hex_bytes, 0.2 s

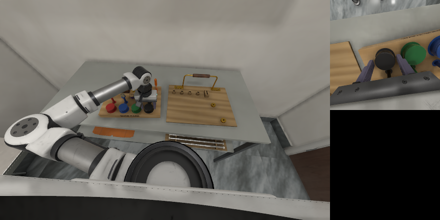R -98 532 382, 0 100 0, -100 0 1, 63. Base. Head 4 56. Camera 596, 0 83 56, 100 0 0

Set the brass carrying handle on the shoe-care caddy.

8007FF7838008008006D3800800800800800
